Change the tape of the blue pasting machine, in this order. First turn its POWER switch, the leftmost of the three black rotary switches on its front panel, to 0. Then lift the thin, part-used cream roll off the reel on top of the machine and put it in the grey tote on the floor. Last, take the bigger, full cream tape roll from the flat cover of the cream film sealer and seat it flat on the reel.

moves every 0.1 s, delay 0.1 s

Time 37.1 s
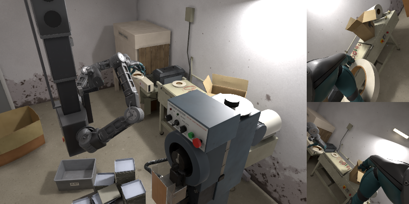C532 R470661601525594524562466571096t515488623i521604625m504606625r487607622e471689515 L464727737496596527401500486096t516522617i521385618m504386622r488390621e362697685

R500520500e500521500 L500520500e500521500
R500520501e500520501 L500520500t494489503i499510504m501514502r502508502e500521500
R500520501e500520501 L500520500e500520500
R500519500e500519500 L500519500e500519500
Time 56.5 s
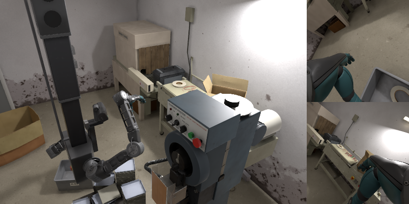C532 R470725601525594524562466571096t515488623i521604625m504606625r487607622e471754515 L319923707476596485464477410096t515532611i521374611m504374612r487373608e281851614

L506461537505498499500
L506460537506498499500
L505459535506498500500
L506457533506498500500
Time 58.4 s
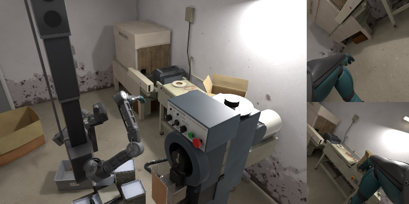C532 R470725601525594524562466571096t515488623i521604625m504606625r487607622e470754515 L327869747478597506473500404096t515532611i521374611m504374612r487373608e284844646

R500497500e500497500 L500497500e499496499
R500494500e500494500 L500493500e499492499
R500490500e500490500 L500490500e499489500
R500487500e500487500 L500487500e500487499
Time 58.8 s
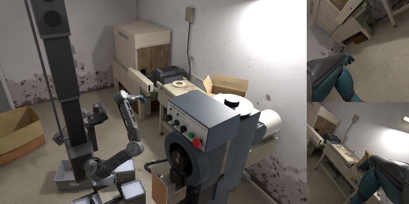C532 R470723601525594524562466571096t515488623i521604625m504606625r487607622e470753515 L327867747478597506472500404096t515532611i521374611m504374612r487373608e284842646

R500483500e500483500 L500483500e500483499
R500480500e500480500 L500480500e500480500
R500477500e499478500 L500478500e500479500
R500475500e498476501 L500475500e500478501
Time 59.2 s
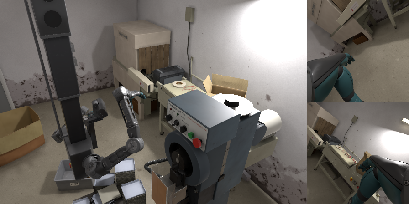C532 R470716601525594524562466571096t515488623i521604625m504606625r487607622e470746516 L327859747478597506473500404096t515532611i521374611m504374612r487373608e284836646

R500475500e498476501 L500474500e500478501
R500478500e499478501 L500477500e500479500
R500480500e500480500 L500480500e500480500
R500480500e500480500 L500481500e500480500
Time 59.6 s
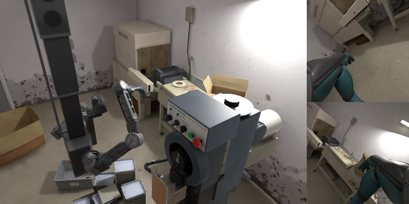C532 R470705601525594524562466571096t515488623i521604625m504606625r487607622e470736516 L328849747478597506472500404096t515532611i521374611m504374612r487373608e284826647

R500479500e500479500 L500480500e500479500
R500479500e500479500 L500479500e500479500
R500480500e500480500 L500480500e500479499
R500479500e500479500 L500479500e500479500
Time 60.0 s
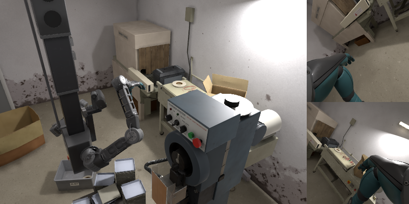C532 R470696601525594524562466571096t515488623i521604625m504606625r487607622e470727516 L328840747478597506473500404096t515532611i521374611m504374612r487373608e284817647

R500480500e500479500 L500480500e500479499
R500479500e500479500 L500479500e500479500
R500479500e500479500 L500479500e500479500
R500479500e500479500 L500479500e500479499
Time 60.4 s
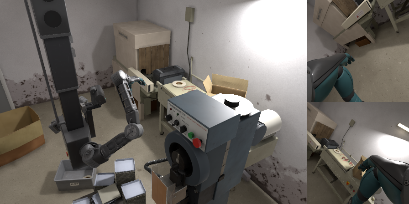C532 R470689601525594524562466571096t515488623i521604625m504606625r487607622e470718516 L328832747478597506473500404096t515532611i521374611m504374612r487373608e284808647

R500479500e500479500 L500479500e500479500
R500479500e500479500 L500479500e500479500
R500479500e500479500 L500479500e500479500
R500478500e500478500 L500478500e500479500
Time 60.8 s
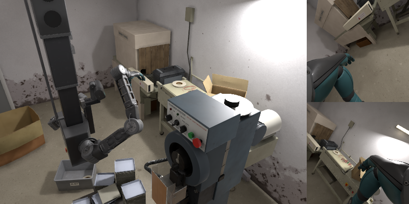C532 R470678601525594524562466571096t515488623i521604625m504606625r487607622e470709516 L328822747478597506473500404096t515532611i521374611m504374612r487373608e284799647

R500479500e500479500 L500479500e500479499
R499480500e500479500 L500480500e500479499
R500479500e500479500 L500479500e500479500
R500479500e500479500 L500479500e500479500
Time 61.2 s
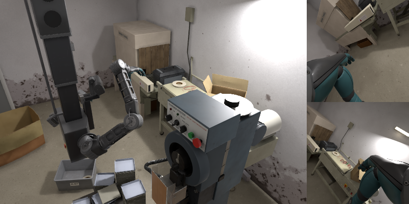C532 R470669601525594524562466571096t515488623i521604625m504606625r487607622e470700516 L328813747478597506472500404096t515532611i521374611m504374612r487373608e284790647

R500479500e500479500 L500478501e500479500
R500478500e500479500 L500478500e500479500
R500479500e500479500 L500479500e500479499
R500480500e500479500 L500480500e499479499
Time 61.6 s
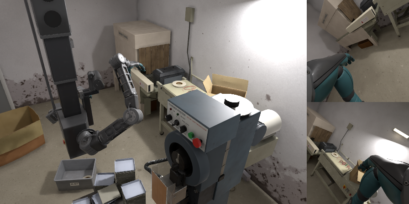C532 R470660601525594524562466571096t515488623i521604625m504606625r487607622e470691516 L328804747478597506472500404096t515532611i521374611m504374612r487373608e284781647

R500480500e500480500 L500480500e499479499
R500480500e500480500 L500480500e500480499
R500479500e500479500 L500479500e500480499
R500479500e500479500 L500479500e500479500
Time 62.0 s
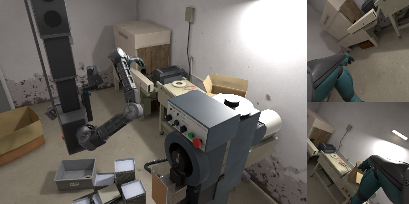C532 R470652601525594524562466571096t515488623i521604625m504606625r487607622e470682516 L328796747478597506472500404096t515532611i521374611m504374612r487373608e284772647

R500479500e500479500 L500479500e500479500
R500480500e500479500 L500480500e500479499
R500478500e500478500 L500479500e500479500
R500478500e500478500 L500478500e500478500
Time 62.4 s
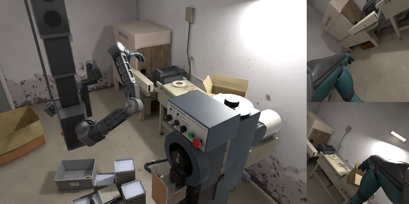C532 R470642601525594524562466571096t515488623i521604625m504606625r487607622e470673516 L328786747478597506472500404096t515532611i521374611m504374612r487373608e284763647

R500480500e501480500 L500480500e500478499
R500484500e503482499 L500484500e500479498
R500488500e502485498 L500488500e500484498
R501491500e501490499 L500491500e500490499
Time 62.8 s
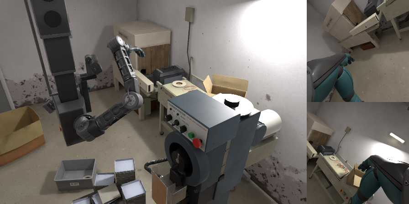C532 R470634601525594524562466571096t515488623i521604625m504606625r487607622e470664516 L327778747478597506473500404096t515532611i521374611m504374612r487373608e284754647

R500495500 L500494500e499495500
R500497500 L500497500
hold
hold
hold
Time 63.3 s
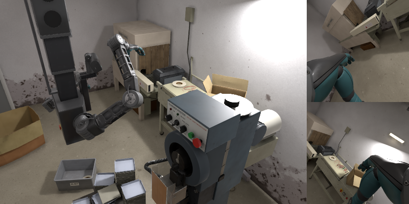C532 R470633601525594524562466571096t515488623i521604625m504606625r487607622e470661515 L328777747478597506473500404096t515532611i521374611m504374612r487373608e284751646

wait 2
B504500499
B509500498
B515500496
B520500495
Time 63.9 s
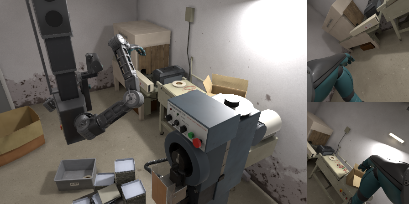C532 R472633601525594524562466571096t515488623i521604625m504606625r487607622e472661516 L330777749478597506472500404096t515532611i521374611m504374612r487373608e286751647

B525499494
B531499492
B536501491
B541501490
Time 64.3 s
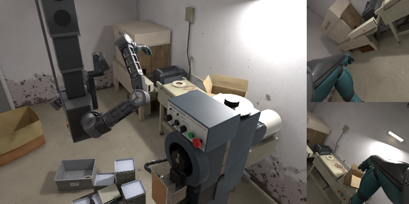C532 R484633604525594523564466569096t515488623i521604625m504606625r487607622e480661519 L345777754479597507470500405096t515532611i521374611m504374612r487373608e297751654

B545500489
B550501488
B554502487
B558502486
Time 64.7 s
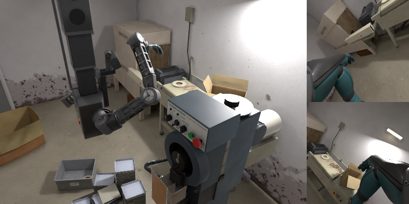C532 R503633610526594522566466567096t515488623i521604625m504606625r487607622e496661524 L369777765479597507467500406096t515532611i521374611m504374612r487373608e317751665

B561503485
B564504484
B567505483
B569506483
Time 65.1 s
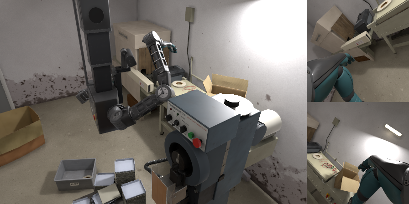C532 R528633618527594521569466564096t515488623i521604625m504606625r487607622e517661532 L401776778479597508463500407096t515532611i521374611m504374612r487373608e344751680

B571507482
B573508482
B574509482
B574510482
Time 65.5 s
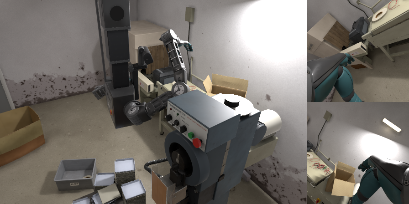C532 R557633626528594520572466560096t515488623i521604625m504606625r487607622e541661541 L439776793480597509458500409096t515532611i521374611m504374612r487373608e376751698

B574512481
B574513481
B574513482
B573514482
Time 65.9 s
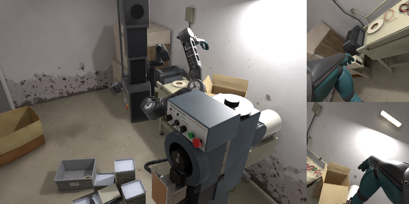C532 R587633635529594518575466556096t515488623i521604625m504606625r487607622e566661551 L479776809480597511453500412096t515532611i521374611m504374612r487373608e411751717

B571515482
B568515483
B566516484
B563516484
